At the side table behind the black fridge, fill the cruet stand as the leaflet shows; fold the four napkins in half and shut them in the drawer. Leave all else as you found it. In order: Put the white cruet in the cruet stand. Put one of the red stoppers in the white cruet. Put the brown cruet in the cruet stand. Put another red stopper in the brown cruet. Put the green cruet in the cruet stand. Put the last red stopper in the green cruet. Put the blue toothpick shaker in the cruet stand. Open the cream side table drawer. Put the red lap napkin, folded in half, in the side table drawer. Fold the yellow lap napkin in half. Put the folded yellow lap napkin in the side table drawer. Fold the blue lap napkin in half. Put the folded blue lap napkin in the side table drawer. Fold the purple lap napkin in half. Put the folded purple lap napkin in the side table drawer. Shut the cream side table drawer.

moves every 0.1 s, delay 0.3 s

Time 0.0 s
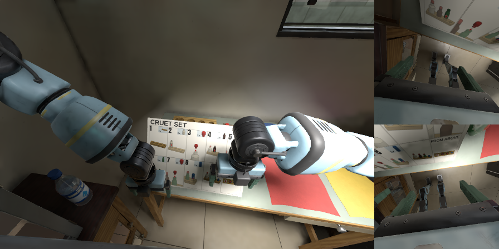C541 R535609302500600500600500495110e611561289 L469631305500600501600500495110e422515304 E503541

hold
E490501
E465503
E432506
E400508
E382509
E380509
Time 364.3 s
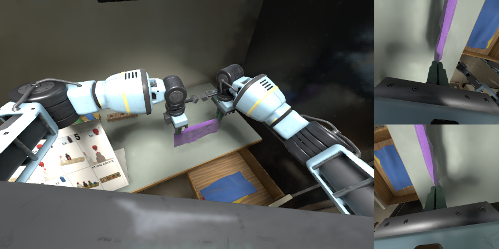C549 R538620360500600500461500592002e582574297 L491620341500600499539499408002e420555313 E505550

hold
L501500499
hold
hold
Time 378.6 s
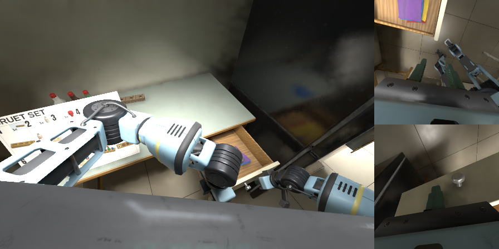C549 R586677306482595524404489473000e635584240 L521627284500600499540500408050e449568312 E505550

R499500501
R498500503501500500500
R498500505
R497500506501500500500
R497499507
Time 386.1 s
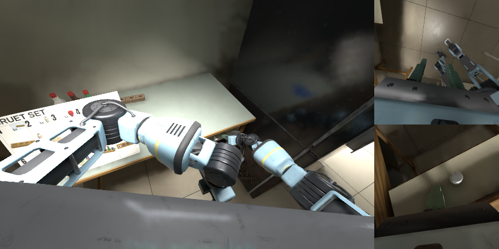C549 R557676373455564562411473463000e596602273 L521627284500600499540500408050e449568312 E505550

R510487467495500497529e534491476
R507482468494500496500
R506477471494500496519
R505476472494500496500
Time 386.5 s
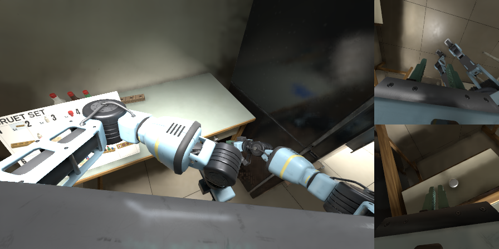C549 R563674360457568559410474464021e613598263 L521627284500600499540500408050e449568312 E505550

R505477472494500496519
R505477472493500496500
R505476472493500496514
R505478475494500496500
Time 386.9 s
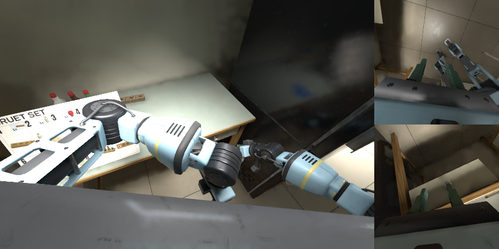C549 R565664347462576553409477467054e624593254 L521627284500600499540500408050e449568312 E505550

R504482478495500497505
R503487484496500498500
R502491489497500498500
R501495494
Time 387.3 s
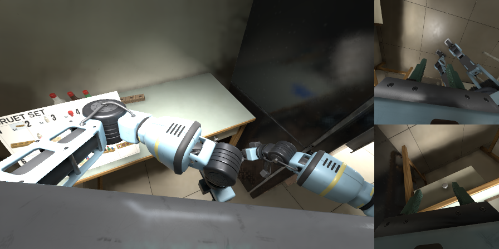C549 R568654335467583546407480469080e630587249 L521627284500600499540500408050e449568312 E505550

hold
hold
hold
hold
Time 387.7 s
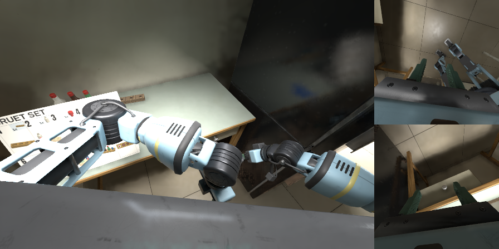C549 R569651330469585543407481470080e632585248 L521627284500600499540500408050e449568312 E505550

hold
hold
hold
hold
